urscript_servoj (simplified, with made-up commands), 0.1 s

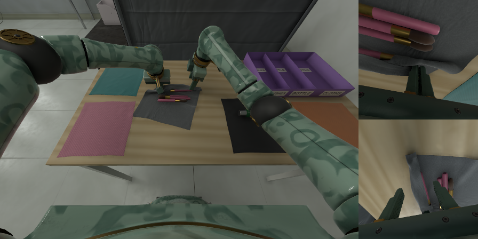R joints 74 6 -42 64 84 -116 -15, 659 -61 66, 17 21 -96, -98 2 -17, 60. L joints 107 14 -118 70 102 -65 80, 668 95 24, 34 0 -94, 0 100 0, 3. Torso joints 225. Base. Head 0 57. Camera 187 0 464, 54 0 -84, 0 -100 0
right: servoj([1.2963, 0.0963, -0.7311, 1.1091, 1.4633, -2.0275, -0.2544])
right: rq_move(115)
left: servoj([1.8682, 0.2369, -2.0530, 1.2200, 1.7795, -1.1333, 1.3936])
left: rq_move(249)
set_torso([0.225])
set_base([0.000, 0.000, 0.0000])
set_head([-0.0020, 0.9989])

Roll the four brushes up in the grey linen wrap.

right: servoj([1.3158, 0.0565, -0.7130, 1.0398, 1.4883, -2.0038, -0.2812])
left: servoj([1.8680, 0.2359, -2.0532, 1.2191, 1.7793, -1.1334, 1.3938])
left: rq_move(247)
set_base([0.000, 0.000, -0.0003])
set_head([-0.0049, 0.9983])
